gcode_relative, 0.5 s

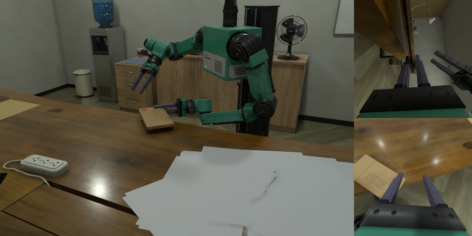R 463 -100 115, 64 30 -71, 42 -91 -1, 56. L 391 -44 26, 98 -19 -1, 1 0 100, 13. Camera 690 1149 485, -29 -88 -38, -95 33 -2

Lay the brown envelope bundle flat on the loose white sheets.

T1 G91 G1 X11.2 Y-30.2 Z12.7 A0.5 B-1.4 C-2.6 S56.0
T2 G91 G1 X5.9 Y64.8 Z48.8 A-3.1 B1.4 C5.1 S0.0
